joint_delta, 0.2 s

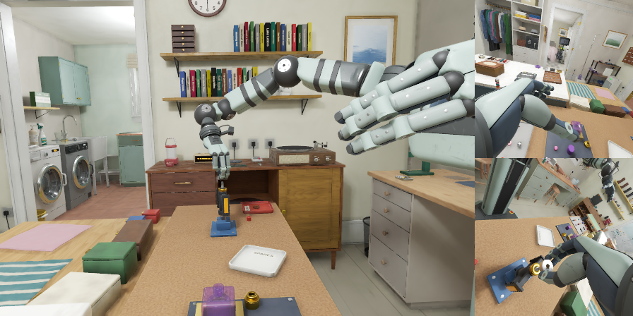R joints 116 40 2 57 -41 -78 -95, 499 -379 167, -1 1 -100, -22 98 1, 19, tips 13 18 105, 20 50 106, 5 50 105, -8 36 48. L joints 130 103 68 143 40 6 -8, 419 220 330, 29 -83 -48, -95 -30 -4, 81, tips 13 10 103, 18 -89 104, 3 -89 105, -11 -90 102. Torso joints 780. Base. Camera 593 450 338, -17 -98 -14, -99 17 -2

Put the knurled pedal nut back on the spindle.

R474500527478517476505485t501512498i499492498m500497499r500500499
